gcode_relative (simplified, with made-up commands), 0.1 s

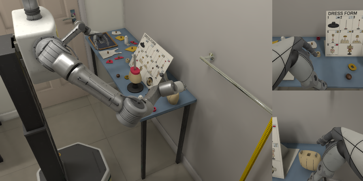R 709 -196 988, 6 67 -74, 100 -9 0, 102, tips 9 -8 133, 25 108 136, 6 112 135, -12 112 131. L 483 459 1005, 15 -51 -85, -95 -31 2, 53, tips 11 -3 134, 17 -98 135, 7 -47 80, -11 -43 71. Base. Camera 45 -1137 1916, 31 70 -64, 91 -42 -1

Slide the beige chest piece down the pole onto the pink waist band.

T1 G91 G1 X12.8 Y5.2 Z-14.3 A-2.4 B0.7 C-0.1 S101.8
T2 G91 G1 X0.0 Y0.0 Z0.0 A0.0 B0.0 C0.0 S53.3
